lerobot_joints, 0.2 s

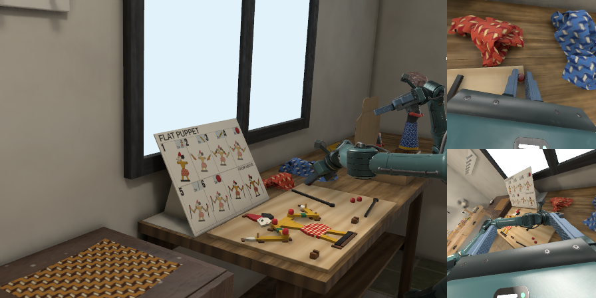R joints 30 63 25 141 -80 73 40, 348 -213 319, 68 67 -29, 55 -73 -40, 110. L joints 84 0 -95 75 -135 58 65, 584 -143 30, 65 -32 -69, -44 -90 1, 16. Torso joints 244. Base. Camera 194 1544 514, 39 -89 -22, -91 -41 4
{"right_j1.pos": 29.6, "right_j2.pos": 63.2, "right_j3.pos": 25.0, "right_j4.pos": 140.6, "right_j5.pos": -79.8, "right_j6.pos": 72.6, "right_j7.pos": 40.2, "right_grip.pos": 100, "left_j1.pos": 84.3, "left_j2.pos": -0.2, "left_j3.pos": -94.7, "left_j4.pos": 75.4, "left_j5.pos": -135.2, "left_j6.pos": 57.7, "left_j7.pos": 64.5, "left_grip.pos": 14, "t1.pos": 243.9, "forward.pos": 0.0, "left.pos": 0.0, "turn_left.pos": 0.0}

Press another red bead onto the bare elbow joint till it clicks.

{"right_j1.pos": 29.5, "right_j2.pos": 63.1, "right_j3.pos": 25.1, "right_j4.pos": 140.6, "right_j5.pos": -79.9, "right_j6.pos": 72.6, "right_j7.pos": 40.2, "right_grip.pos": 100, "left_j1.pos": 87.1, "left_j2.pos": 2.3, "left_j3.pos": -93.3, "left_j4.pos": 79.5, "left_j5.pos": -132.9, "left_j6.pos": 60.4, "left_j7.pos": 64.6, "left_grip.pos": 0, "t1.pos": 244.5, "forward.pos": -0.1, "left.pos": 0.1, "turn_left.pos": 0.0}
